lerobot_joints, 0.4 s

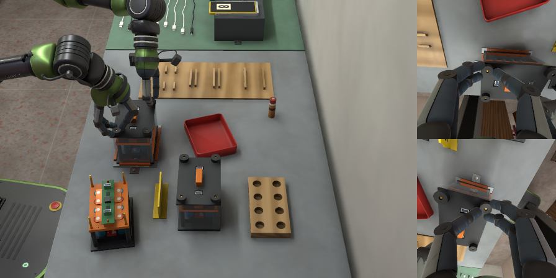R joints -6 9 95 17 -68 153, 574 -140 118, -2 -1 -100, -85 -53 2, 7, tips 0 -17 143, 12 14 147, -12 1 143. L joints -17 29 66 35 -78 113, 627 -10 122, 0 2 -100, 14 -99 -2, 15, tips 0 20 144, 12 -11 145, -12 -13 146. Torso joints 783. Base. Camera 983 -1060 1004, -14 71 -69, 98 19 0
{"right_j1.pos": -5.8, "right_j2.pos": 8.9, "right_j3.pos": 94.5, "right_j4.pos": 17.5, "right_j5.pos": -68.2, "right_j6.pos": 152.7, "right_grip.pos": 6, "right_thumb_x.pos": 0.0, "right_thumb_y.pos": -16.6, "right_thumb_z.pos": 142.8, "right_index_x.pos": 11.5, "right_index_y.pos": 13.9, "right_index_z.pos": 146.7, "right_middle_x.pos": -11.5, "right_middle_y.pos": 1.4, "right_middle_z.pos": 143.0, "left_j1.pos": -17.3, "left_j2.pos": 29.1, "left_j3.pos": 65.7, "left_j4.pos": 35.3, "left_j5.pos": -78.1, "left_j6.pos": 112.9, "left_grip.pos": 12, "left_thumb_x.pos": 0.0, "left_thumb_y.pos": 19.8, "left_thumb_z.pos": 143.5, "left_index_x.pos": 11.5, "left_index_y.pos": -11.4, "left_index_z.pos": 144.9, "left_middle_x.pos": -11.5, "left_middle_y.pos": -13.1, "left_middle_z.pos": 145.6, "t1.pos": 783.3, "forward.pos": 0.0, "left.pos": 0.0, "turn_left.pos": 0.0}

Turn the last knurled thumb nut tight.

{"right_j1.pos": -2.9, "right_j2.pos": 11.0, "right_j3.pos": 91.7, "right_j4.pos": 30.3, "right_j5.pos": -76.1, "right_j6.pos": 130.1, "right_grip.pos": 12, "right_thumb_x.pos": 0.0, "right_thumb_y.pos": -21.0, "right_thumb_z.pos": 143.1, "right_index_x.pos": 11.5, "right_index_y.pos": 18.0, "right_index_z.pos": 146.2, "right_middle_x.pos": -11.5, "right_middle_y.pos": 5.1, "right_middle_z.pos": 143.5, "left_j1.pos": -17.3, "left_j2.pos": 29.3, "left_j3.pos": 70.0, "left_j4.pos": 34.8, "left_j5.pos": -81.7, "left_j6.pos": 115.7, "left_grip.pos": 21, "left_thumb_x.pos": 0.0, "left_thumb_y.pos": 22.8, "left_thumb_z.pos": 144.4, "left_index_x.pos": 11.5, "left_index_y.pos": -21.1, "left_index_z.pos": 145.8, "left_middle_x.pos": -11.5, "left_middle_y.pos": -20.6, "left_middle_z.pos": 146.5, "t1.pos": 783.3, "forward.pos": 0.0, "left.pos": 0.0, "turn_left.pos": 0.0}
